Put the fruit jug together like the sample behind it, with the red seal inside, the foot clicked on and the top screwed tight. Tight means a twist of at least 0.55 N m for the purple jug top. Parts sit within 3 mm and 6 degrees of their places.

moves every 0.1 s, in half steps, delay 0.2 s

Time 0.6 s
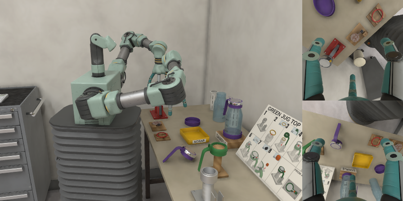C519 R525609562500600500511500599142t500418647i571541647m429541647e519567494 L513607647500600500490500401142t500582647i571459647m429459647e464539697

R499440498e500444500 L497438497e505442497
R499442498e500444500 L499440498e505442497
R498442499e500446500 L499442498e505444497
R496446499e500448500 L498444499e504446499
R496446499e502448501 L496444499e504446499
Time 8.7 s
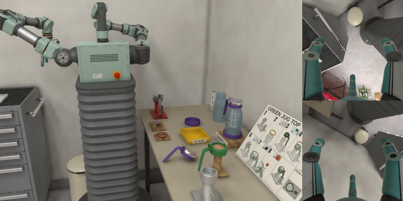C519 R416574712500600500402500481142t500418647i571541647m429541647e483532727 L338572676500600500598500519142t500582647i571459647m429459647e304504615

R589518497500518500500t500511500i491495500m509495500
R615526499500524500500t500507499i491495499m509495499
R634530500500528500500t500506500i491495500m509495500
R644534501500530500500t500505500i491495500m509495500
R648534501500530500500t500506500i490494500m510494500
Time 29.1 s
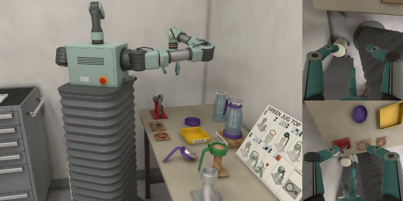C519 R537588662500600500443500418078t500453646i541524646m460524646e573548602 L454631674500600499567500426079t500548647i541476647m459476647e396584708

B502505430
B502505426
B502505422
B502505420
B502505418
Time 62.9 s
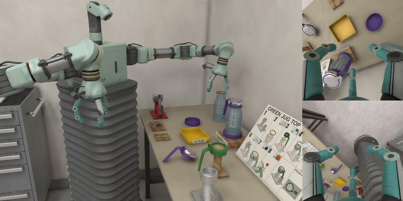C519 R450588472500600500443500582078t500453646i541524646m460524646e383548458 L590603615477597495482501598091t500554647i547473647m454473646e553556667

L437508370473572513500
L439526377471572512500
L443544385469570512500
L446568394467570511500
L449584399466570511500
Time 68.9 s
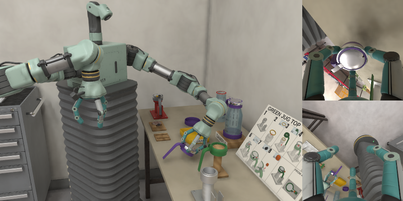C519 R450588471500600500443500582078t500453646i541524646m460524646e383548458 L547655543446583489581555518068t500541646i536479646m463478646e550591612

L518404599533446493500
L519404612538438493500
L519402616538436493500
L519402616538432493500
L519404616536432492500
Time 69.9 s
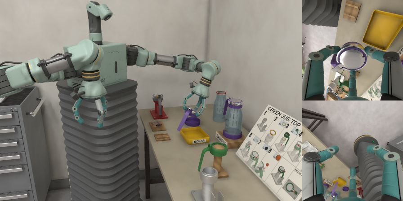C519 R450588471500600500443500582078t500453646i541524646m460524646e383548458 L555619581463593491542525588068t500541646i536479646m463478646e556571653

L554468627526428489500
L561482631524428489500
L565492632522426488500
L569496633521426485500
L572496630519426485500
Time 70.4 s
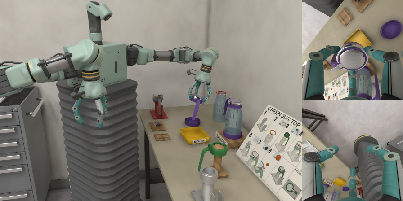C519 R450588471500600500443500582078t500453646i541524646m460524646e383548458 L567610609475597494489503599068t500541646i536479646m462478646e548562676

L577496626519426485500
L585496620517426486500
L591496613515426486500
L596496610511424484500
L599498607512426483500
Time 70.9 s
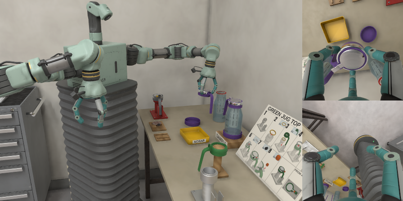C519 R450587472500600500443500582078t500453646i541524646m460524646e383548458 L583609634487599497441495581068t500541646i536479646m463478646e542559686

L601498608509432484500
L600496605507442485500
L592494597505458489500
L580496582502472492500
L559496562
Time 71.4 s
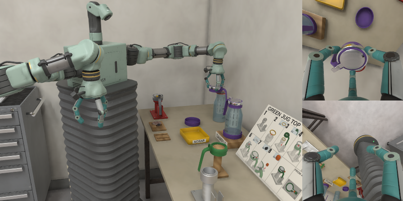C519 R450588472500600500443500582078t500453646i541524646m460524646e383548458 L602610653497600499412498547068t500541646i536479646m463478646e542559686

L538496539
L519496520
L506496508502500499500
hold
hold
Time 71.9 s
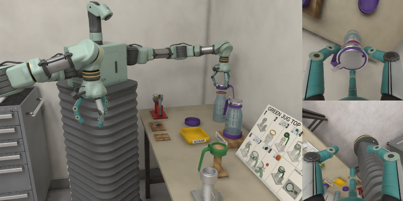C519 R450588472500600500443500582078t500453646i541524646m460524646e383548458 L615610666499600499407500536068t500541646i536479646m463478646e546558680

L496496499501500498500m531518488
hold
hold
hold
L496498499500492500500
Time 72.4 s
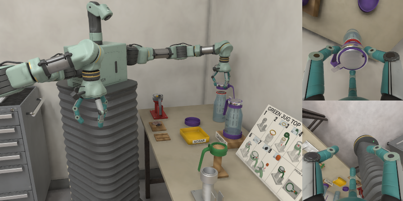C519 R450587472500600500443500582078t500453646i541524646m460524646e383548458 L615610666500600500407500536068t500541646i536479646m463478646e546558680

L496502499500480500500
L496510499500464500500
L496518499498450499500
L496526499498446499500
L496530499498450499500
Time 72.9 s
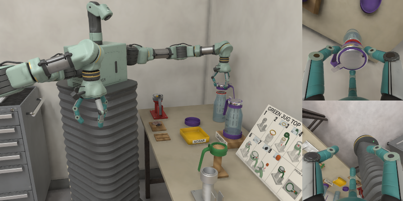C519 R450587472500600500443500582078t500453646i541524646m460524646e383548458 L615611666500600500403500524068t500541646i536479646m463478646e546559680

L496534499500466500500
L496534499500480500500
L496532499
L496528499
L496528499t500478495
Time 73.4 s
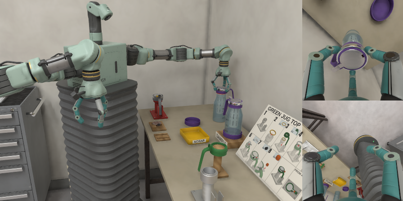C519 R450587472500600500443500582078t500453646i541524646m460524646e383548458 L615617666500600500400500498068t500541646i537479646m463478646e546562680

L500528500t500478494m530519489
hold
hold
hold
hold
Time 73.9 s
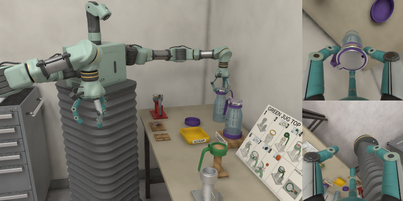C519 R449588471500600500443500582078t500453646i541524646m460524646e383548458 L614619665500600500400500497068t500541646i536479646m462478645e546563679

hold
L499510502
L499504502
L499498502
L499490504
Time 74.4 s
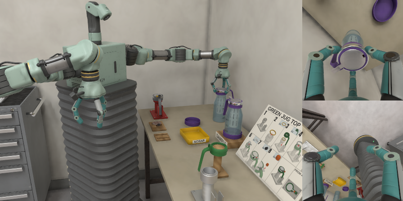C519 R449588471500600500443500582078t500453646i541524646m460524646e384548458 L615619665502600500400502496068t500542646i536480645m463479645e545563681

L499488504
L497488503
hold
hold
hold
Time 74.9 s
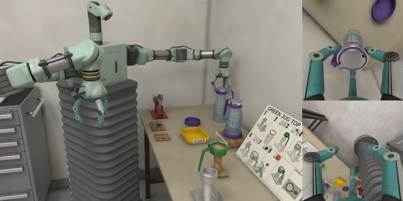C519 R450588472500600500443500582078t500453646i541524646m460524646e383548458 L615618666500600500400500497068t500542646i536480646m462479646e546562680

L496494499
hold
hold
hold
hold
L495496496
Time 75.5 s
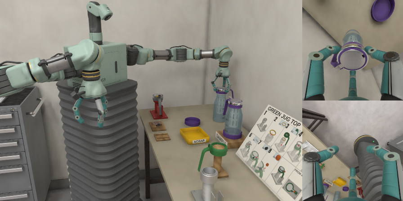C519 R450587472500600500443500582078t500453646i541524646m460524646e383548458 L615617666500600500400500497068t500542646i536480646m462479646e546562680

hold
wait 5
L498498501
L498500501
L498504499
L498508499
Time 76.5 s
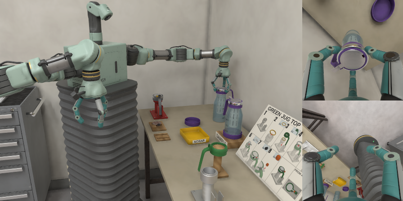C519 R450587472500600500443500582078t500453646i541524646m460524646e383548458 L615617666500600500400500497068t500542646i536480646m462479646e546562680

L498510499i471517489m532517489
L496512499
L496510499
L496508499
hold
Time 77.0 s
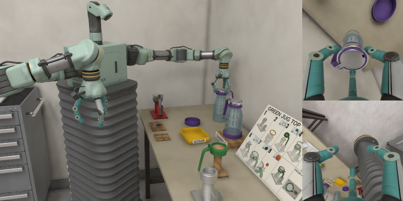C519 R450587472500600500443500582078t500453646i541524646m460524646e383548458 L615620665500600500400500497068t500542646i537480646m463479646e546563680

hold
hold
hold
L496506501
L496514501501502498500
L496514501501522498500
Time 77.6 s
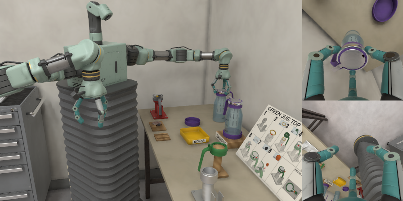C519 R450587472500600500443500582078t500453646i541524646m460524646e383548458 L615621665500600500400500497068t500542646i537480646m463478646e546564680

L498510499500548500500
L498510499500582500500
L500510500500612500500
L500510500502632501500
L500510500502642501500
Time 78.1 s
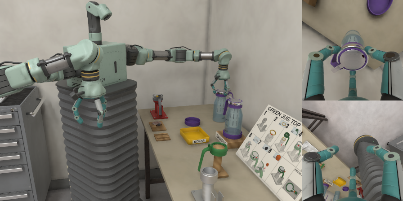C519 R449588471500600500443500582078t500453646i541524646m460524646e383548458 L615622666501600500405501532068t500542646i536480646m463479646e545564680

L500510500502646501500
L500510500502646501500
L498510499501646502500
L498510499501646502500
L498510499502646501500
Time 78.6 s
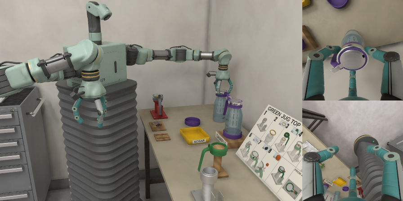C519 R449588471500600500443500582078t500453646i541524646m460524646e384548458 L615622666501600500465500593068t500542646i536480646m463479646e546563680

L498510499500646500500
L498510499500646500500
L498510499502646501500
L496510499502648501500
L496510499502648501500
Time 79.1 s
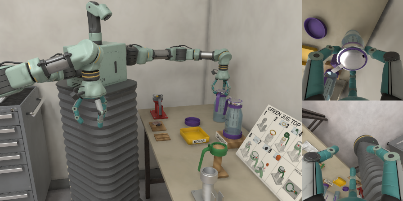C519 R449588471500600500443500582078t500453646i541524646m460524646e383548458 L615622665501600499567500575068t500542646i536480646m463479646e546561680

L495510503502646501500
L497510503502646501500
L497510503502646501500
L497510503502646501500
L497510503502646501500
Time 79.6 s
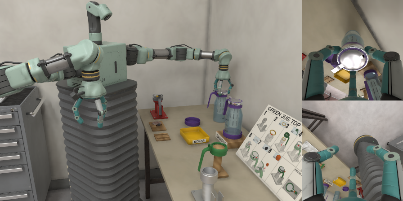C519 R449588471500600500443500582078t500453646i541524646m460524646e383548458 L615622665501600500599499484068t500542646i536480646m463479646e546560680

L495510503502646501500
L494510505502646501500
L496510505502646501500
L496512505500646500500
L496512505500646500500
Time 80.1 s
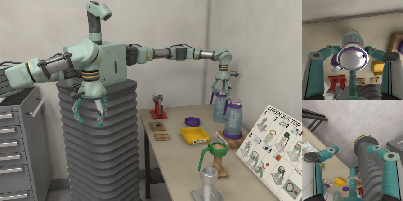C519 R450588471500600500443500582078t500453646i541524646m460524646e383548458 L615622665500600500549500413068t500542646i536480646m463479646e546560680

L496510505502646501500
L496510507502642501500
L498510508502624501500i470516489m531518488
L498510508500598500500
L498510508500564500500
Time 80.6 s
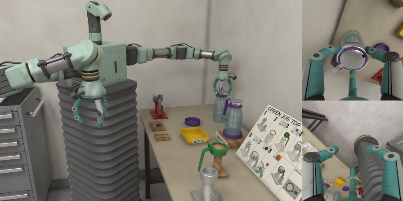C519 R449588471500600500443500582078t500453646i541524646m460524646e383548458 L615623664500600500454500411068t500542646i536480646m463479646e546559680

hold
hold
hold
hold
hold
